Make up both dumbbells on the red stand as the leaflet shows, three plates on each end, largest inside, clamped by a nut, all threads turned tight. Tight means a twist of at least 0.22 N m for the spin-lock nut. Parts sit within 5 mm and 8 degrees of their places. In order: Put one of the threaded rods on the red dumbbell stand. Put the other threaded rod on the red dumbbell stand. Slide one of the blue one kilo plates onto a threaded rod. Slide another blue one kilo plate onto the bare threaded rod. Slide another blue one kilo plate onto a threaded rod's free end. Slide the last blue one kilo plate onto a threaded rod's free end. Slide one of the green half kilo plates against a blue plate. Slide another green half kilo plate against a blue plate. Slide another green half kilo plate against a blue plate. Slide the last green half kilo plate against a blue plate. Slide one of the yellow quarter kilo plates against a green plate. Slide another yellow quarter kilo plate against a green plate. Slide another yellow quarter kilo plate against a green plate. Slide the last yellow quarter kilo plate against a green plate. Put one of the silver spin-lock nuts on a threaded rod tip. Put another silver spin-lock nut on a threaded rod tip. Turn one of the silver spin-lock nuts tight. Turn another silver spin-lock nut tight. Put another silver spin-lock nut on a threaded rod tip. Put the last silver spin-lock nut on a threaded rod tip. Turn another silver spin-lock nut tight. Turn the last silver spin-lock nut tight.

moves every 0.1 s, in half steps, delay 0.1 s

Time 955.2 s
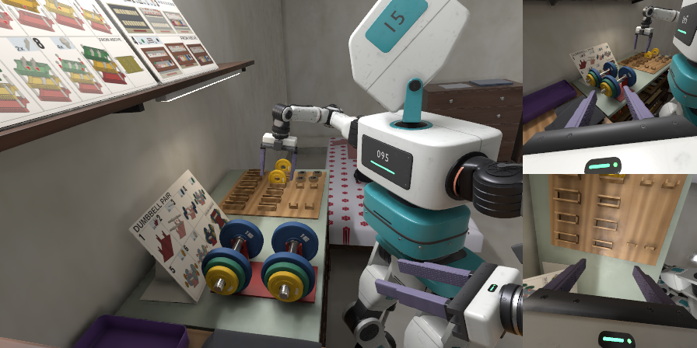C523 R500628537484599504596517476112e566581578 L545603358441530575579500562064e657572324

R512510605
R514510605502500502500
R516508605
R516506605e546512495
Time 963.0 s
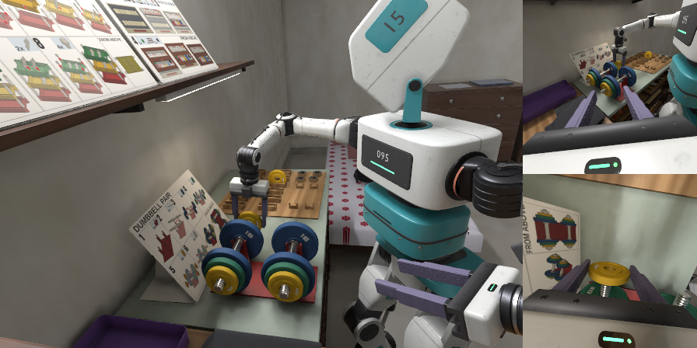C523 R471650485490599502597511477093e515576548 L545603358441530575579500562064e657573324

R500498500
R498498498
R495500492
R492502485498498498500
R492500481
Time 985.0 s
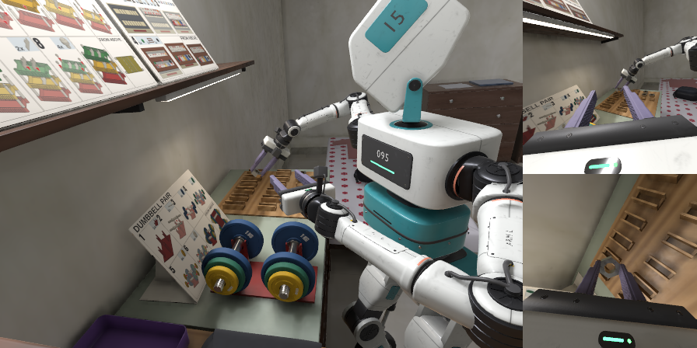C523 R475636571432573507573565520044e593570576 L504588449471502596596500529064e565589322

R437444419505476530500e475530507 L497498512502500500500
R443442418505476530500e470526505
R449442419505476530500e474518505
R453440421503476530500e474518505 L500500500
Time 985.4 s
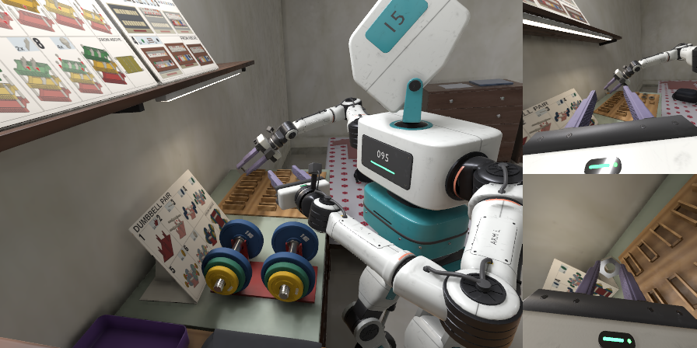C523 R461624553418557496552578535044e587576578 L503587454473500596596500527064e561590325

R461440422503476528500
R467440421503476528500
R473440419501476528500
R479440418497474528500
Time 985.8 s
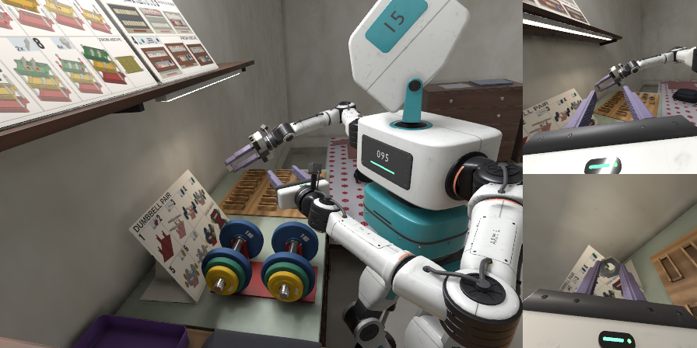C523 R452612538410540483530585544044e581579578 L503587454472500596596500528064e561590325

R485442417493472527500
R493444416491472523500
R499446420486474520500
R505448423480472516500
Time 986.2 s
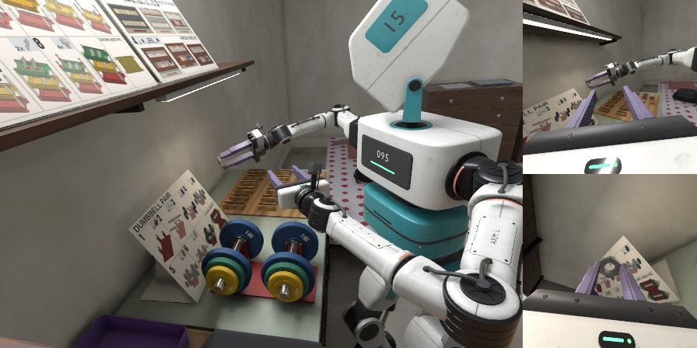C523 R448598517410518461500590543044e575581578 L503587454473500596596500527064e561590325

R510450428477472513500
R513452434477472511500
R517450440479472512500
R522450443481472514500
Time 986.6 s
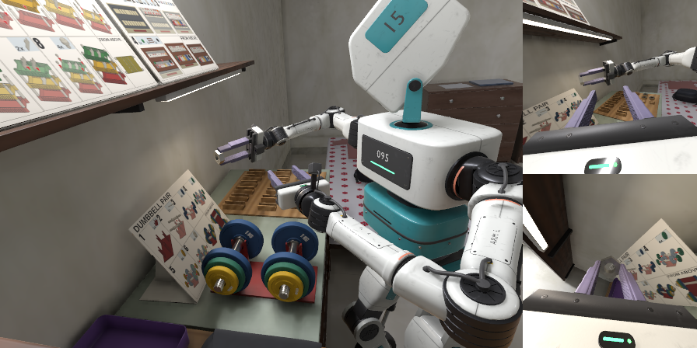C523 R450587501419501441483595526044e569582578 L503587454473500596596500527064e561590325

R526454445486470516500
R530462446492468517500
R536474448498468518500
R542482447504468518500
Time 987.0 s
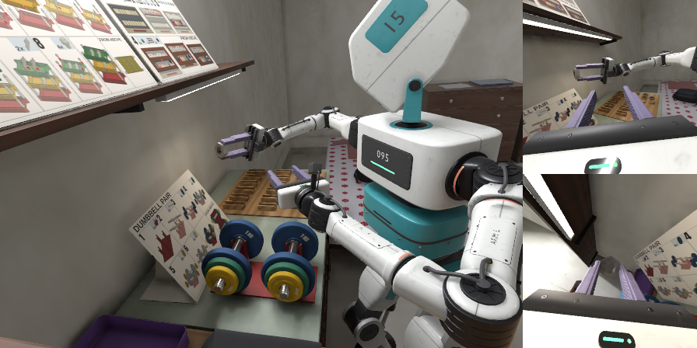C523 R455578490433487427470595511044e564581577 L503587454473500596596500527064e561590325

R547492451506468517500
R551500452508468515500
R551506456510466513500
R554512458509464511500
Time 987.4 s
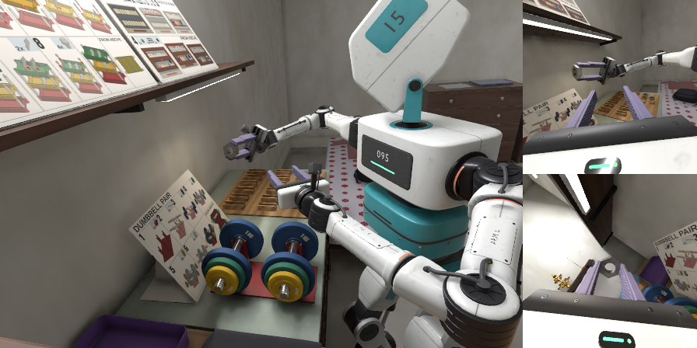C523 R466575477458482411454589504044e558580576 L503587454473500596596500527064e561590325

R556518462509466509500
R559518465511466507500
R561520469511464505500
R561524473510464503500
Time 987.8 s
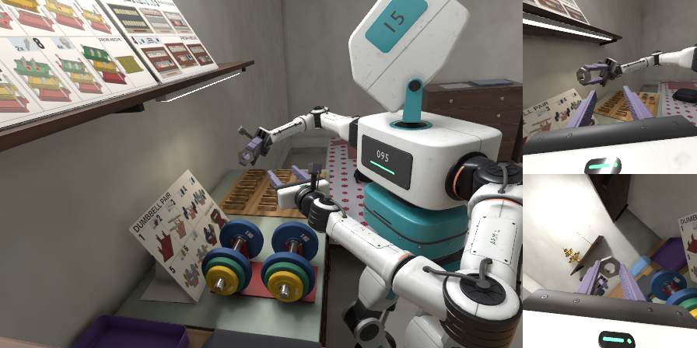C523 R477578469481487403448585498044e552580575 L503587454472500596596500528064e561590325

R560524481510464501500
R563524485510464499500
R559522485510468497500
R552516480510472497500
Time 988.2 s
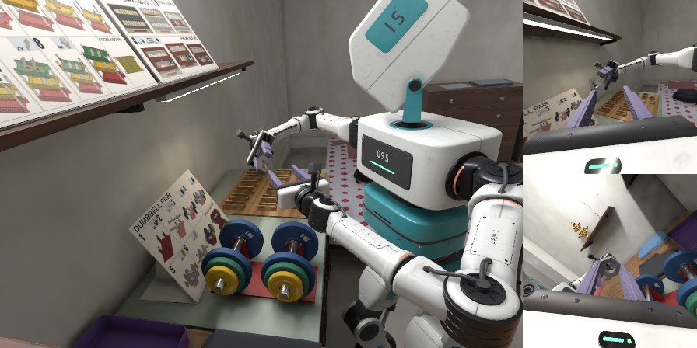C523 R492584464512496401449585490044e546580572 L503587454473500596596500527064e561590325

R538510478506480499500
R522506479502490500500
R511502487
hold
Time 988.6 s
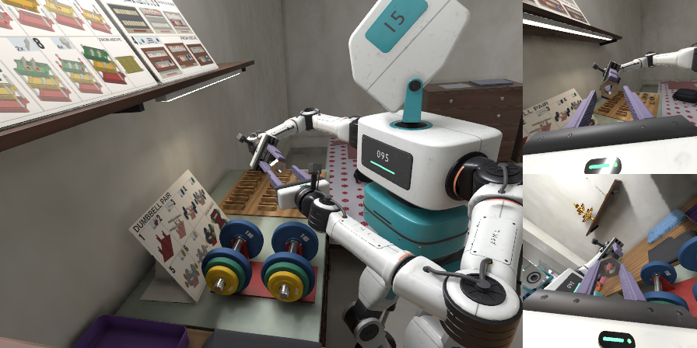C523 R501587460527500404451586486044e542580570 L503587454473500596596500527064e561590325

hold
hold
hold
L498500504494498499500
L497500510490498499500
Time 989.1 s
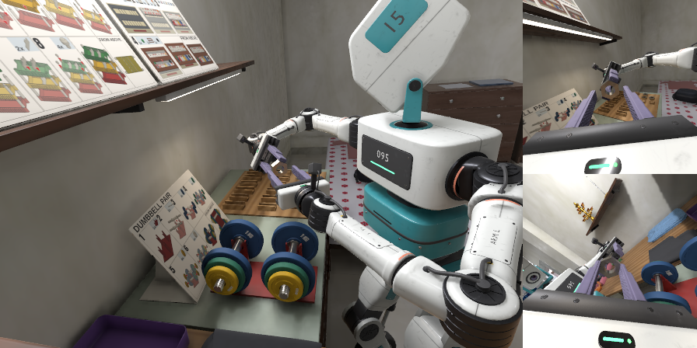C523 R501587459527500404451586486044e542580570 L503587454472501596596500528064e561590325

R500500500 L496500519490498499500
L493502525494498499500
L491500525496498498500
L494500523
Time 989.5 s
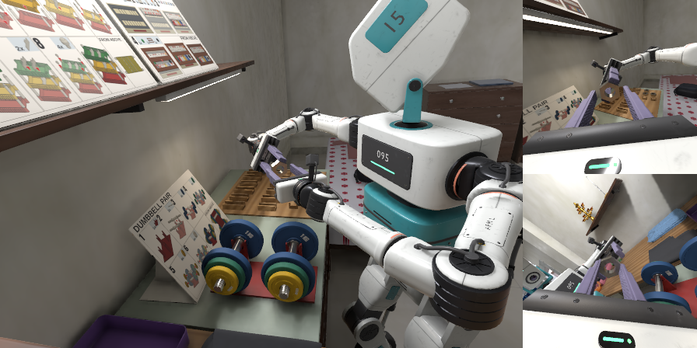C523 R501587459527500404451586486044e542580570 L501587458471507595596501529064e558582327

L498498514
hold
hold
L500500500500500500466
L500500500
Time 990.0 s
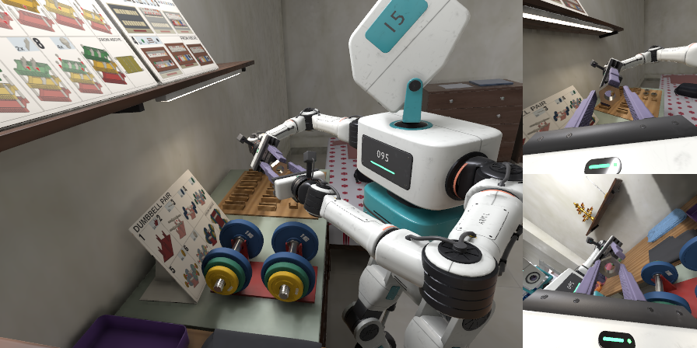C523 R501587459527500404451586487044e542580570 L501587461471508595596500529064e555579330

hold
hold
hold
hold
hold
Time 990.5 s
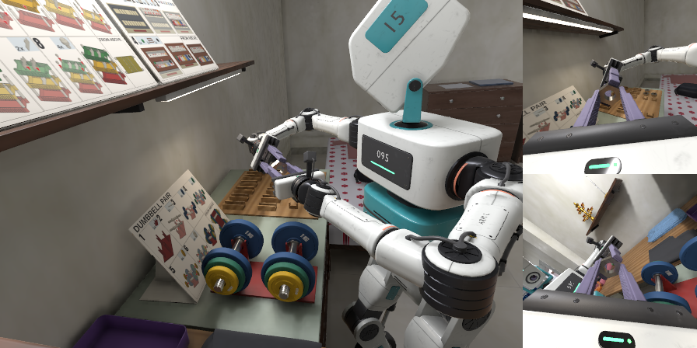C523 R501587459527500404451586486044e542580570 L501587461471508595596500529044e555579330

hold
R500500500500500500516
hold
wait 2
R499502510
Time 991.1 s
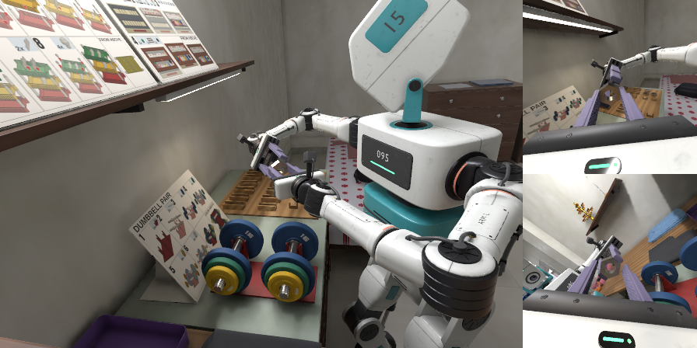C523 R501587459527500404451586486060e542580570 L501587461471508595596500529044e555579330

R495504531502498502500
R496510555507498511500
R504522576515496523500 L500500500
R510528575517494526500
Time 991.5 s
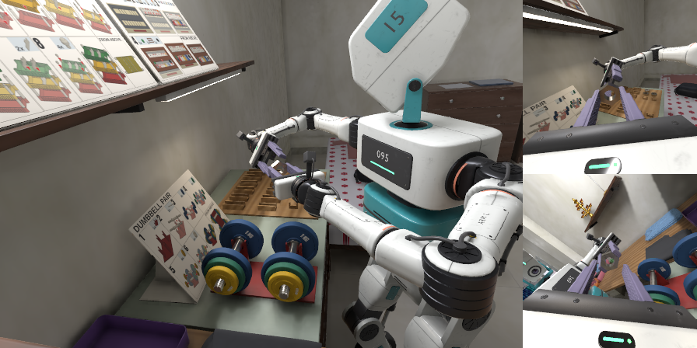C523 R500589468528506404446584489060e544580572 L501587461471508595596500529044e555579330

R510524555514494521500
R510520539514494517500
R510518537512496517500
R510518537512496517500
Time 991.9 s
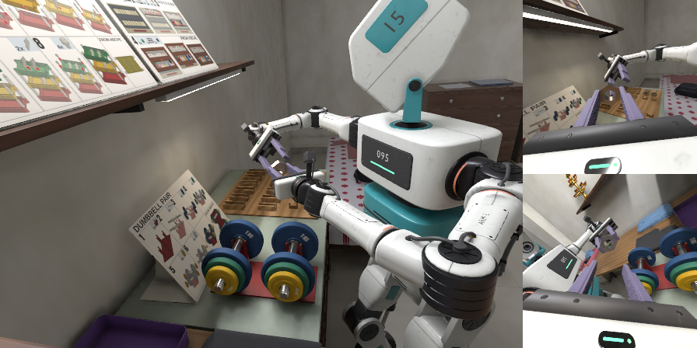C523 R503594480529521407434575496060e551579574 L501587461471508595596500529044e555579330

R510518537512496517500
R508518537512496517500
R508518539512496517500
R508518539512496515500
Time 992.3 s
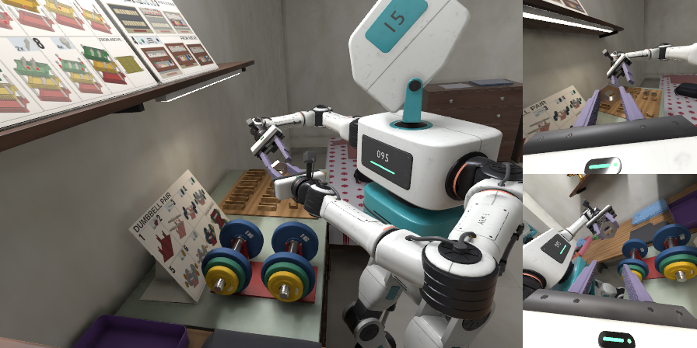C523 R505598488528533410425566501060e555579576 L501587461471508595596500529044e555579330

R508518539512498515500
R508518539512498517500
R510518539514496517500
R510520539514496515500e523508504 Le498500500
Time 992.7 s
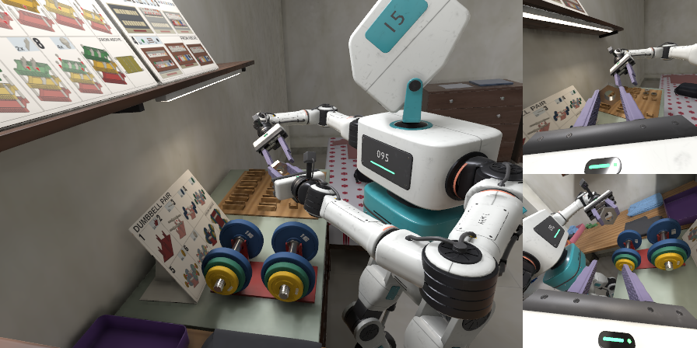C523 R507602497525544414417556505060e561579577 L501587461471508595596500529044e555579330

R509520541512498515500e525510503
R509520543512498515500
R509518541514498517500
R509520541514498515500
